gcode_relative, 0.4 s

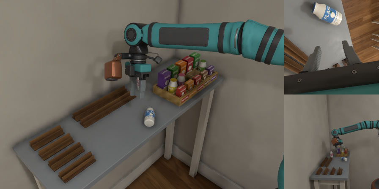R 595 335 129, -31 20 -93, -95 -13 29, 50. Camera -95 701 685, 71 -40 -58, -49 -87 0

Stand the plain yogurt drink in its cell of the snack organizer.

G91 G1 X-7.8 Y-12.0 Z-15.0 A9.0 B0.7 C13.3 S49.6
